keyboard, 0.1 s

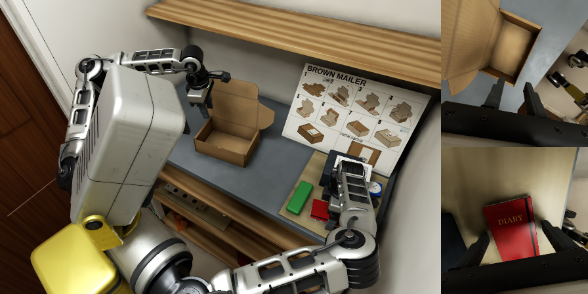R 312 815 453, 0 100 0, -36 0 -93, 97. L -75 602 734, 12 99 12, -26 15 -95, 36. Base. Camera 838, -4 73 68, 100 5 0

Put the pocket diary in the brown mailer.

R> x40
